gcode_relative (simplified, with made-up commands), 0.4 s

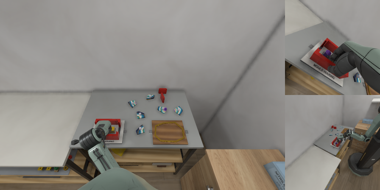R 80 500 60, 3 2 -100, 54 84 4, 9, tips 19 40 148, 31 68 150, 7 67 150, -13 52 67. Base. Head 56 45. Camera 75 68 778, 40 59 -71, 83 -56 0

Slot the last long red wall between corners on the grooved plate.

G91 G1 X0.0 Y0.1 Z1.0 A0.0 B0.0 C0.0 S14.5
M100 (thumb) 0.1 -18.9 5.2
M100 (index) 1.4 10.5 2.6
M100 (middle) 0.4 12.0 4.7
